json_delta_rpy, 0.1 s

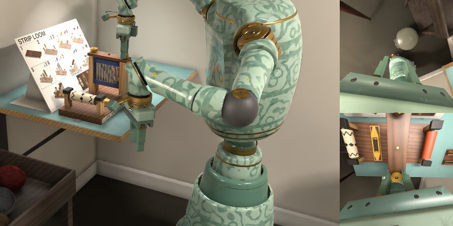R 430 -253 209, 1 0 -100, -27 -96 0, 29. L 431 325 124, 0 0 -100, 25 -97 0, 43. Base. Camera 568 1489 741, -17 -90 -40, -98 16 7

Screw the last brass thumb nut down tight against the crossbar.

{"right": {"rotation": {"roll": 0.1, "pitch": 0.2, "yaw": -11.5}, "grip": 0.22}}
